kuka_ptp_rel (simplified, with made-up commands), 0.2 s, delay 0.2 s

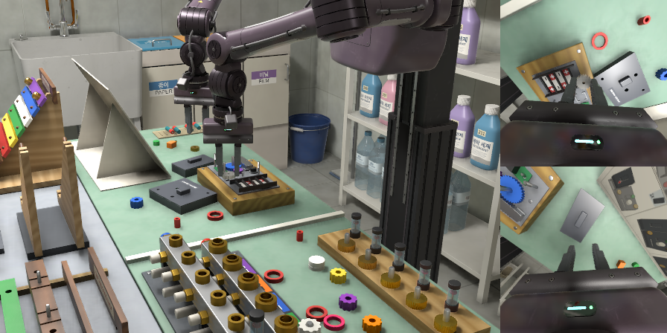R joints 100 43 -117 102 -68 3 -87, 472 -209 100, 0 1 -100, 81 -59 0, 33. L joints 92 19 -110 87 -71 3 45, 493 68 85, 0 0 -100, 92 -39 0, 27. Torso joints 759. Base. Camera 981 1291 613, -38 -85 -37, -91 40 0

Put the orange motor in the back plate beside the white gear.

R: PTP_REL {A1 -1.41, A2 3.02, A3 -2.14, A4 -6.17, A5 1.97, A6 0.93, A7 -4.99}
L: PTP_REL {A1 -0.27, A2 -2.58, A3 -1.02, A4 1.48, A5 1.25, A6 -0.76, A7 3.95}
L: GRIP(16.8)
SET_torso({t1 2.5})
